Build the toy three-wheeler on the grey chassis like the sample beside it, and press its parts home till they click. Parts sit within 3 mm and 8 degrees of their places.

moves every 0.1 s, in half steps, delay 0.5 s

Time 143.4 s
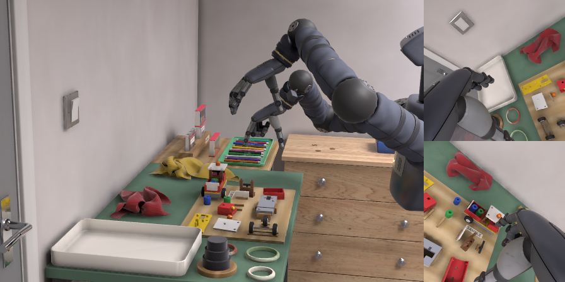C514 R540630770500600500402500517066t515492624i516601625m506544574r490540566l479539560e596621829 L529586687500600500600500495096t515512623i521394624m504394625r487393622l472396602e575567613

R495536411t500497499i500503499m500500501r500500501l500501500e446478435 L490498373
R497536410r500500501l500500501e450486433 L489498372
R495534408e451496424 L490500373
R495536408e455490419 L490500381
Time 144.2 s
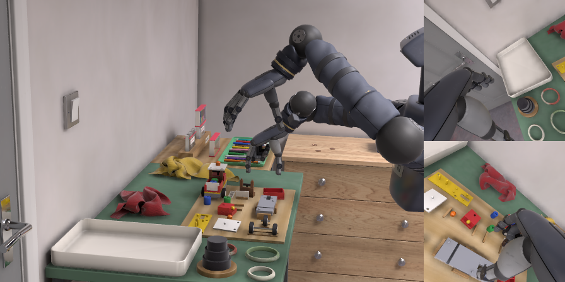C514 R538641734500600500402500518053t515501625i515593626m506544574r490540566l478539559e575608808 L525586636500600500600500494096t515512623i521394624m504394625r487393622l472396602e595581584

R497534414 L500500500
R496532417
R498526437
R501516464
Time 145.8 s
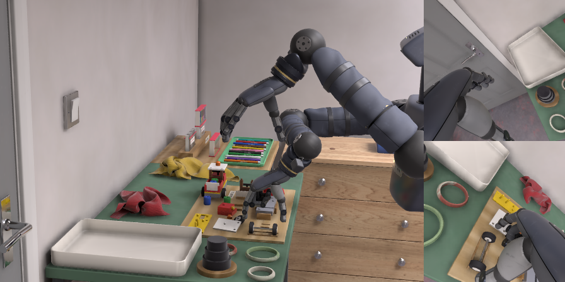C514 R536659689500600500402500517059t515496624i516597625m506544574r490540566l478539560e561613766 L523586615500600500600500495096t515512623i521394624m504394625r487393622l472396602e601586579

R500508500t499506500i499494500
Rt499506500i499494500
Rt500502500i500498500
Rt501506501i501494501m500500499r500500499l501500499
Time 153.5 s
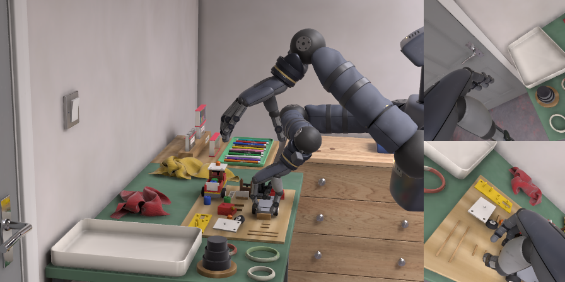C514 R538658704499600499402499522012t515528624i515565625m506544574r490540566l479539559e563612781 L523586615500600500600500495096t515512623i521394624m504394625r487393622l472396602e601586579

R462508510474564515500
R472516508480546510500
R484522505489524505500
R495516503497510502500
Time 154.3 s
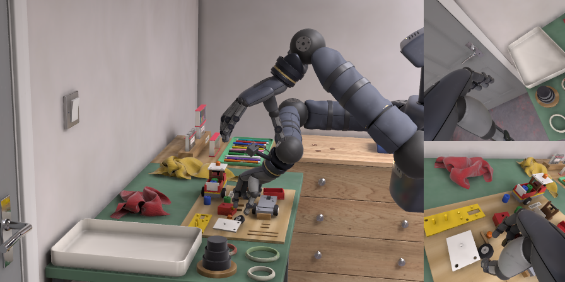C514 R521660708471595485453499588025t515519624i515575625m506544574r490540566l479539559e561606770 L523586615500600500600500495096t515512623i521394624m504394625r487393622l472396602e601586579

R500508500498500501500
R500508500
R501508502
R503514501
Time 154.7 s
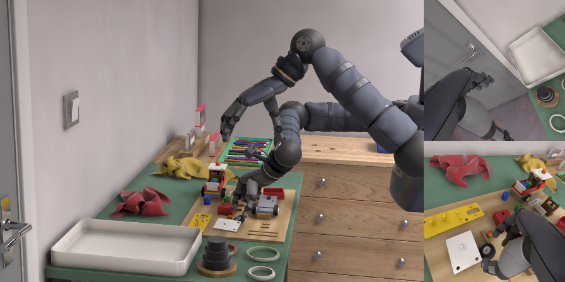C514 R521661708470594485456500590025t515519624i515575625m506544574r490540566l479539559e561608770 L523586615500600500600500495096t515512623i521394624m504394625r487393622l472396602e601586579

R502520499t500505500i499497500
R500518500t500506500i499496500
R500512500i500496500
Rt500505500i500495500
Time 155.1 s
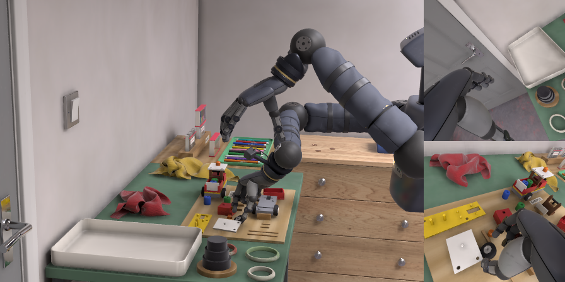C514 R521662708469594485456500590025t515519624i515575625m506544574r490540566l479539559e561609770 L523586615500600500600500495096t515512623i521394624m504394625r487393622l472396602e601586579

Rt500504500i500495500
Rt500504500i500495500
Rt500503499i500497499
Rt500508498i501492498m500500498r500500498l500500498
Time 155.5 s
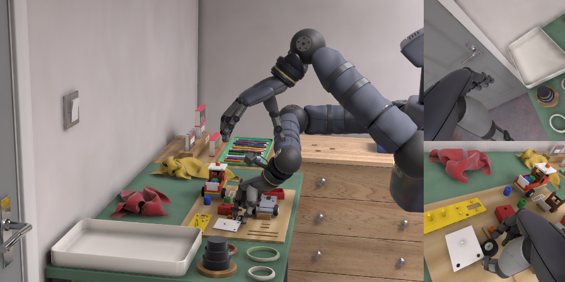C514 R521666708470594485456500590019t515524624i515572625m506543574r490540566l479539559e561611770 L523586615500600500600500495096t515512623i521394624m504394625r487393622l472396602e601586579

Rt501513496i502487496m500500497r500500497
R500498500t501514496i502487497m500500497r500500497l501500497
R500486500t501514496i502486497m500500497r500500497
R503470501504494502500m500500497r500500497l501501498
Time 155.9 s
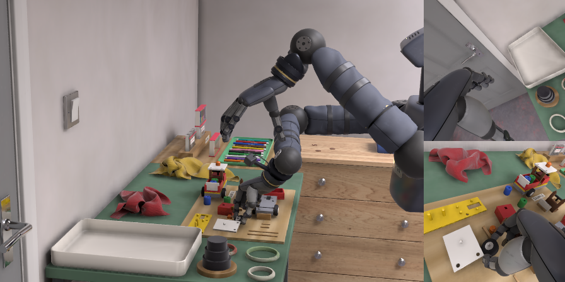C514 R521666708469594485456500590015t515526625i515570626m506543574r490540566l479539559e562611769 L523586615500600500600500495096t515512623i521394624m504394625r487393622l472396602e601586579

R509458499513472509500m500500497r500500497l500500498e501462509
R517458496524450515500m500500497r500500497l500500498e502448518
R521474496535432521500e504444521
R526492495543420522500m500500497r500501497l500501498e507448522
R527500494546414520500e510448527
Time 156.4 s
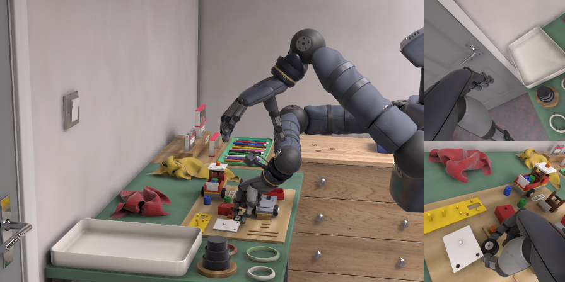C514 R521665708470594485456500590014t515528624i515569625m506544571r490540563l479539556e561610769 L523586615500600500600500495096t515512623i521394624m504394625r487393622l472396602e601586579

R527500494548414519500m500500497l500501498e513446527
R527500494552416519500m500501498r499501499e513466535
R529500493554416518500e516468535
R526502493556418514500e519450530
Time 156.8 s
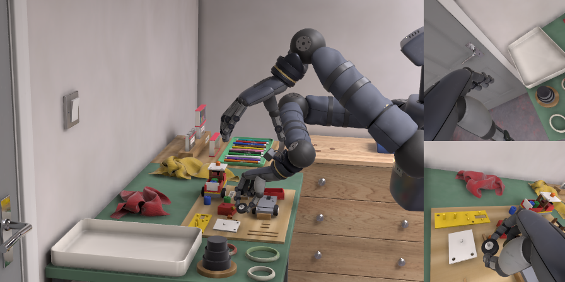C514 R524657707464593490430480568013t515528624i515569625m506544567r490540559l479540554e562601773 L523586615500600500600500494096t515512623i521394624m504394625r487393622l472396602e601585579

R526500493558420513500m500501499r500501499l500501499e525432520
R527500494561420510500e530422509
R527504494563422509500e528430506
R527516494563428505500e518456503
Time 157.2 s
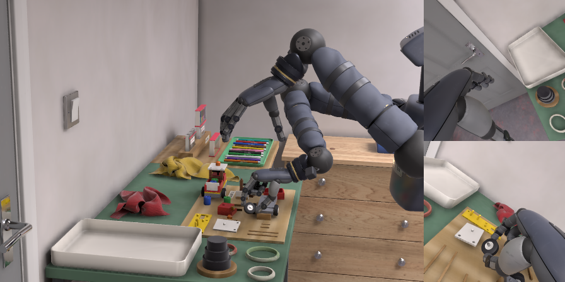C514 R529657706454589498411454501014t515528624i515569625m506544564r490541557l478541552e564590779 L523586615500600500600500494096t515512623i521394624m504394625r487393622l472396602e601586579

R523530495557436504500e510476494
R514532496540454503500e501494490
R508528497524474501500e494510494
R504516500
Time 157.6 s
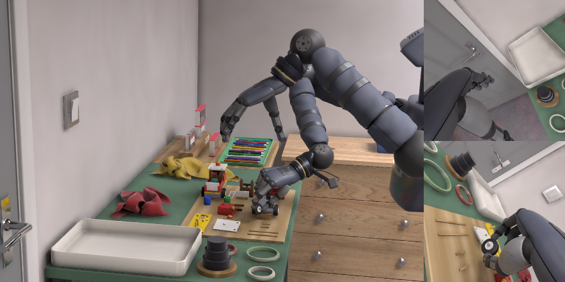C514 R535657705445583505437462432014t515528624i515569625m506545563r490542556l478542551e569577783 L523586615500600500600500495096t515512623i521394624m504394625r487393622l472396602e601586579

R503506501502498499500
hold
hold
R500500500500500500500
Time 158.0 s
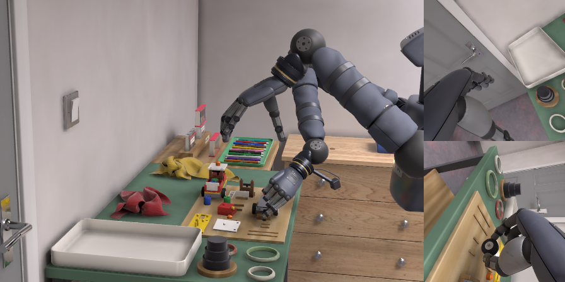C514 R539662704438577511477495403014t515528624i515569625m506545562r490542556l478542551e572571782 L523586615500600500600500495096t515512623i521394624m504394625r487393622l472396602e601586579

R500502500500498500500
R498504501501498497500
R499504503500498496500
R501502502
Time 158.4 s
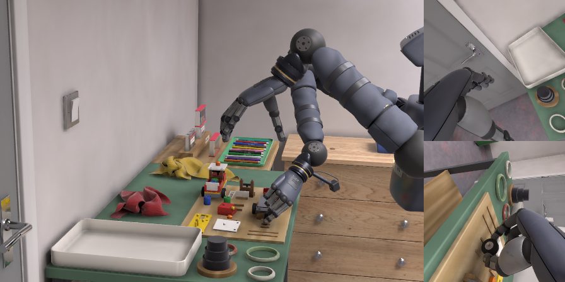C514 R540664704437577511482500402014t515528624i515569625m506545562r490542556l478542551e571572782 L523586615500600500600500495096t515512623i521394624m504394625r487393622l472396602e601586579

R501502502499498498500t501510498i501489498r500501500
Rt500503499i500496499r500501500
Rt500499500i500501500r500499500
Rt500498500i500502500r500499500
Rt500497500i500503500
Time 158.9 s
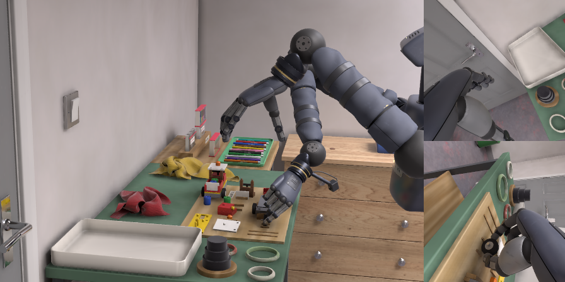C514 R540665704438578511483500401014t515528624i515569625m506545562r490542556l478542551e571572782 L523586615500600500600500495096t515512623i521394624m504394625r487393622l472396602e601586579

Rt500496500i500504500
Rt500495500m500499505r500500503l500498504
Rm500498507r500499504l500499503
Rt500497500m500498507r500499507l501498506
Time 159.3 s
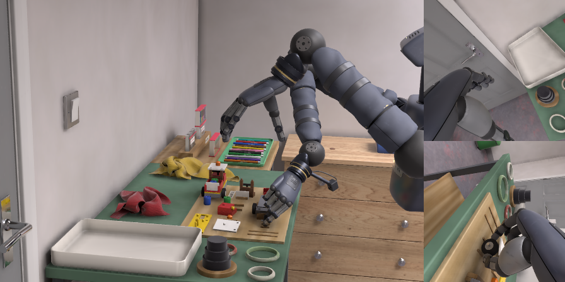C514 R540666704439578510484500401016t515526624i515569625m506545562r490543556l478542551e571573783 L523586615500600500600500495096t515512623i521394624m504394625r487393622l472396602e601586579

Rm500500506l501500503
Rm500500505r500499504l500500503
Rr500500502l500500502
Rr500500502
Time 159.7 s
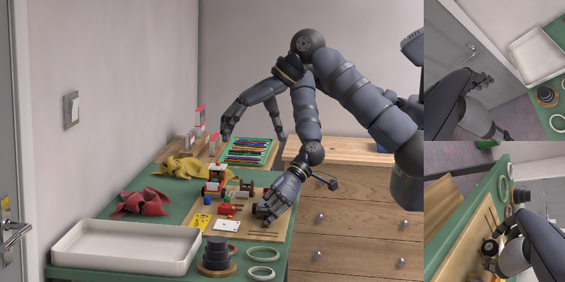C514 R540666704439579510484500401022t515522624i515574626m506545563r490542557l478541552e571573783 L523586615500600500600500495096t515512623i521394624m504394625r487393622l472396602e601586579

hold
Rl500500501
R500498500
R500484500500500496500
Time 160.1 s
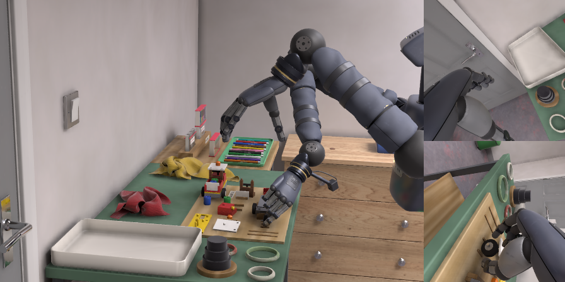C514 R540665704439579510484500401024t515520624i515574626m506544572r490541564l478540557e571573783 L523586615500600500600500495096t515512623i521394624m504394625r487393622l472396602e601586579

R500470500499500491500l501499501
R497464502499500479500
R497468502496500467500
R496478500494500461500
R493490500494500461500
R494496499493500471500
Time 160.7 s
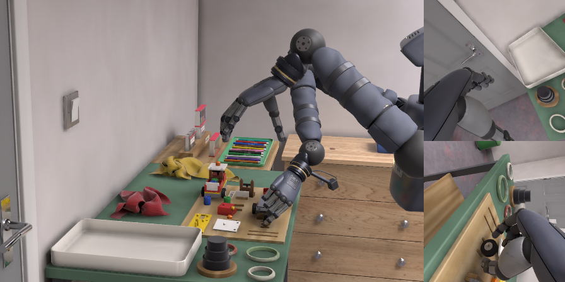C514 R540664704440579510484500401024t515520624i515575626m506543574r490541566l478540559e572571783 L523586615500600500600500495096t515512623i521394624m504394625r487393622l472396602e601586579

R497498499495500482500
R498498501497500485500
R498498501499500487500
R499498498496500486500e498500494
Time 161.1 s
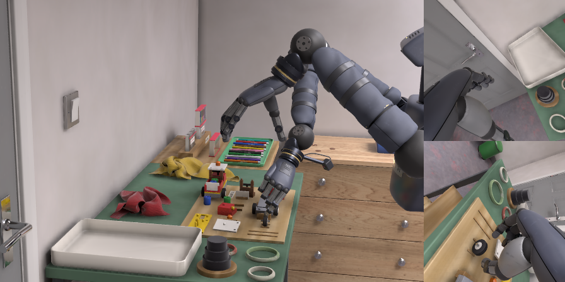C514 R540658704458591507485501401024t515520624i515575626m506543574r490541566l479539560e578559780 L523586615500600500600500495096t515512623i521394624m504394625r487393622l472396602e601586579

R497500499497500485500e490514514
R493502504497500476500
R496502505497500469500e486518504
R497500502497500476500
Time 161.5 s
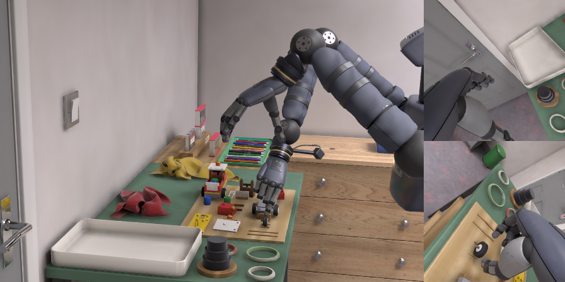C514 R540658704474597504485500401024t515520624i515575626m506543574r490541566l479539560e582552771 L523586615500600500600500495096t515512623i521394624m504394625r487393622l472396602e601586579

R497500499499502487500
R500498500498502494500
R502498499499500498500
hold
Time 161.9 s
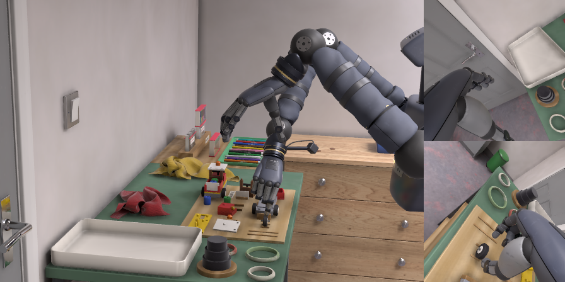C514 R540658704488599502485500401024t515520624i515575626m506543574r490541566l479539560e581554771 L523586615500600500600500495096t515512623i521394624m504394625r487393622l472396602e601586579

R500500500
R500498500500498500500t500504500i500495500
R500492500500490500500t500505500i500494500e497504509
R500488500500478500500i500494500e491514520
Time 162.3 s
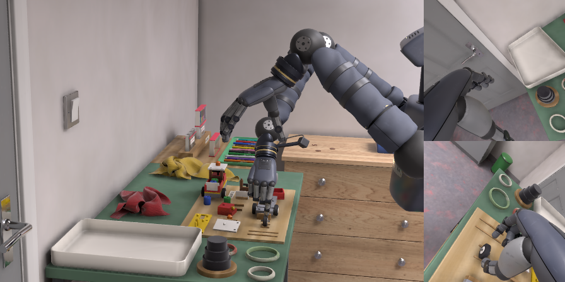C514 R540658704500600500484500401024t515520624i515575626m506543574r490541566l479539560e579556771 L523586615500600500600500495096t515512623i521394624m504394625r487393622l472396602e601586579

R500492500500452500500t500504500i500494500e476542530
R497498499500424500500t500503500e460574533
R496500500500410500500t500503500e451598527
R495500503500404500500i500496499e449610509
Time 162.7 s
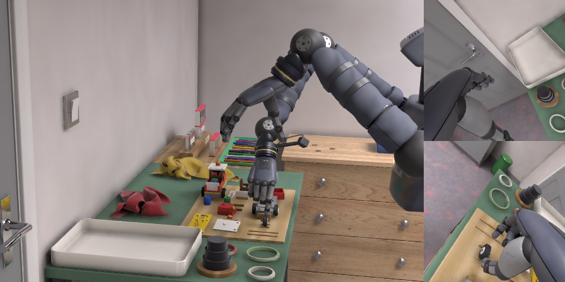C514 R540658704500600500485500401023t515520624i515574626m506543574r490541566l479539560e579556771 L523586615500600500600500495096t515512623i521394624m504394625r487393622l472396602e601586579

R495502503500402500500t501506499i501492498m500500498r500500499l500501498e455608481
R497502502500402500500t500501500i500501500m500500501r500500501l500501500
R500502500502406499500m500500501r500500501
R502500499503414501500l500500501
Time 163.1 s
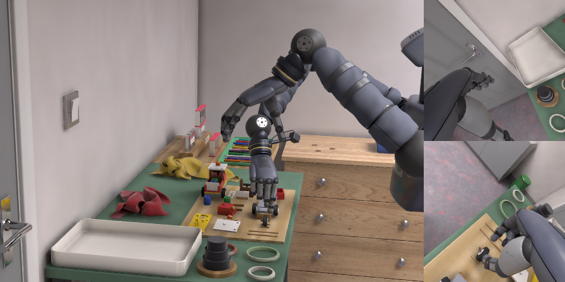C514 R540656704500600500520500402014t515526624i515566626m506543574r490541566l479539560e574565777 L523586615500600500600500495096t515512623i521394624m504394625r487393622l472396602e601586579

R502508499503438501500
R502514499502464499500
R501512502
R501504502500496500500
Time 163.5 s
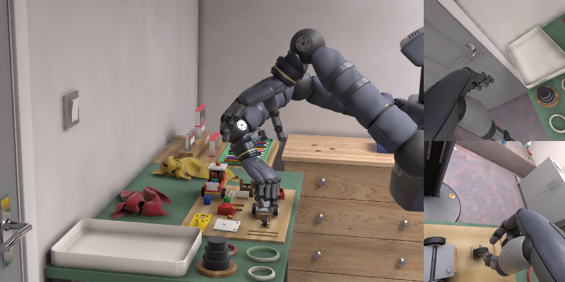C514 R538656704500600499580500440007t515530624i516561625m506543573r490540565l479540559e564586773 L523586615500600500600500495096t515512623i521394624m504394625r487393622l472396602e601586579

hold
hold
R500502500
R500508500500502500500
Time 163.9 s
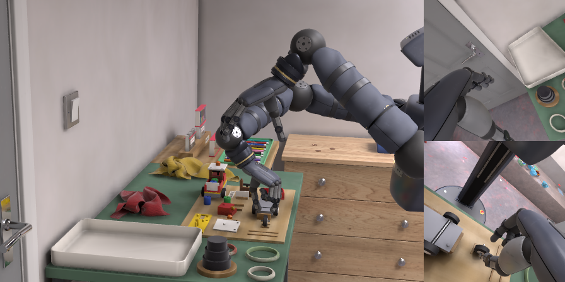C514 R538658704500600500599500483011t515528624i515565625m506543574r490541566l479540560e563591761 L523586615500600500600500495096t515512623i521394624m504394625r487393622l472396602e601586579

R500516500
R500520500t500504500i500496500
R500516500t500505500i500495500
R500510500i500495500
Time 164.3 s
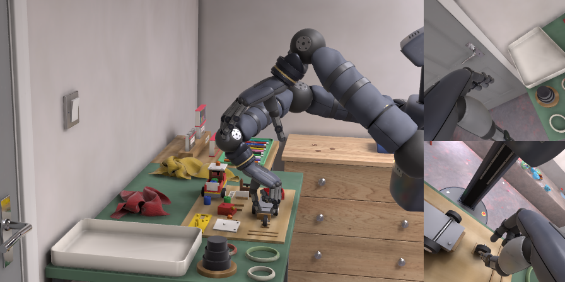C514 R538658704500600500599500485011t515528624i515565625m506543574r490541566l479540560e563591760 L523586615500600500600500495096t515512623i521394624m504394625r487393622l472396602e601586579

Rt500504500i501494500
Rt500504500i501495500
R500500500i501494500
Rt500501500i500498499
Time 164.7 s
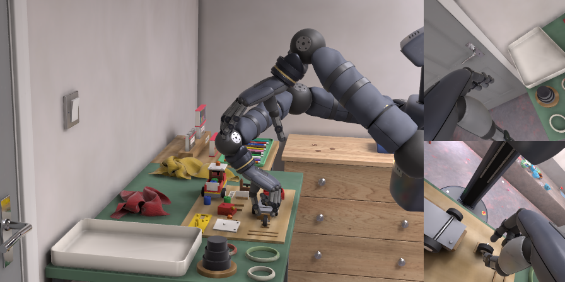C514 R538661704500600500599500484010t515529624i515565626m506543574r490541566l479540560e562593760 L523586615500600500600500495096t515512623i521394624m504394625r487393622l472396602e601586579

Rt500504499i500494498m500500498r500500498l500500499
Rt501506498i501494497m500500497r500500497l500500497
R500498500t501508498i501493498m500500497
R501486502m500500497r500500497l501500497
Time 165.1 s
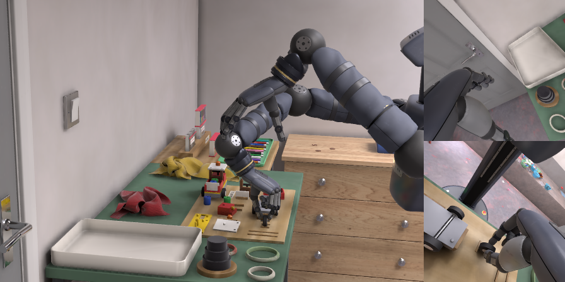C514 R538663704500600500599500485002t515534624i516558626m506543574r490541566l479540560e562593760 L523586615500600500600500495096t515512623i521394624m504394625r487393622l472396602e601586579

R501470509m500500497r500500497l501501498
R504452533m500500497r500500497l501501498
R509442558m500500497r500500497l500500498
R511460583500502500500
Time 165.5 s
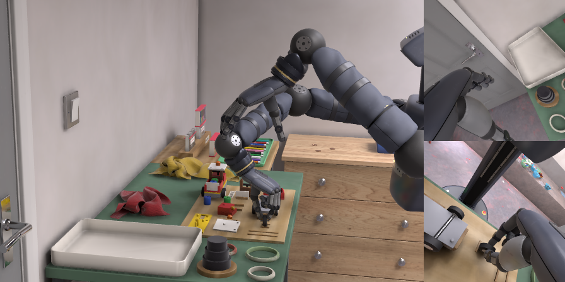C514 R538663704500600500599500484001t515534624i516557625m506543573r490541565l479540559e562593760 L523586615500600500600500495096t515512623i521394624m504394625r487393622l472396602e601586579

R513484598m500500497r500501498l500501498
R513498606
R514500603
R512502597500502500500
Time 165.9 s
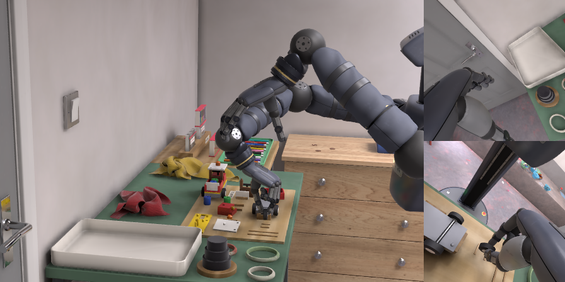C514 R538657707500600500599500485000t515535624i516557626m506544569r490540561l479540555e563589763 L523586615500600500600500495096t515512623i521394624m504394625r487393622l472396602e601586579

R511508588e528494565
R509516563
R506520534
R501516513
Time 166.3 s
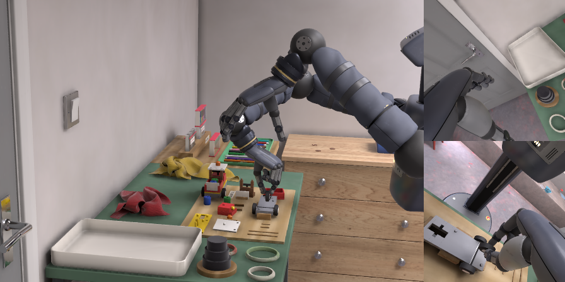C514 R541652727500600500599500484000t515535624i516557626m507544566r490541559l479541553e567584782 L523586615500600500600500494096t515512623i521394624m504394625r487393622l472396602e601586579

hold
hold
hold
R500502500
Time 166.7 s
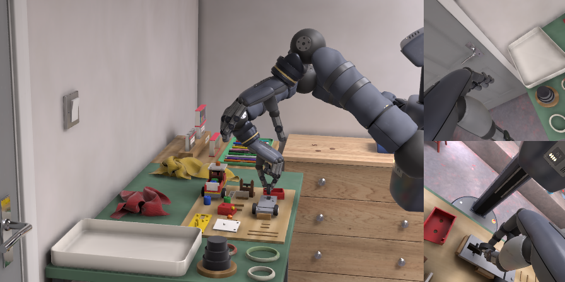C514 R544653746499600499598500483000t515535624i516557626m507544565r490541559l479541553e572583797 L523586615500600500600500495096t515512623i521394624m504394625r487393622l472396602e601586579

R500506500500498500500
R500508500
R500508500
R500512500
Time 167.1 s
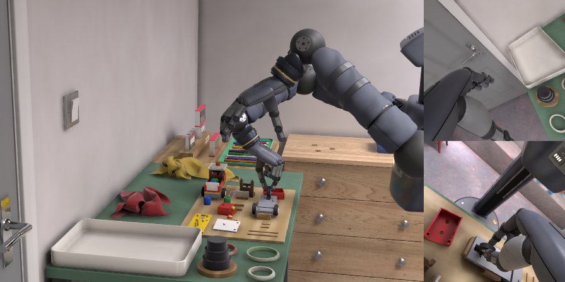C514 R544655747500600500599500483000t515535624i516557626m507544565r490541559l479541553e573584798 L523586615500600500600500495096t515512623i521394624m504394625r487393622l472396602e601586579

R500514500
R500516500
R500514500
R500512500
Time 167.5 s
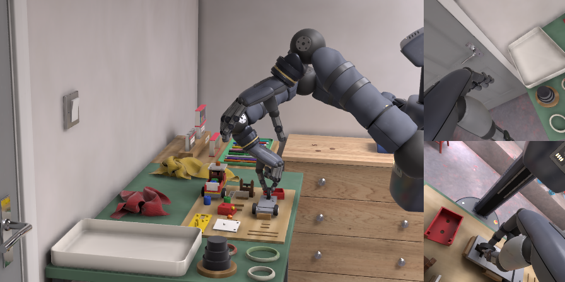C514 R544657747500600500599500484000t515535624i516557626m507544565r490541559l479541553e572584798 L523586615500600500600500495096t515512623i521394624m504394625r487393622l472396602e601586579

R500508500
hold
hold
hold
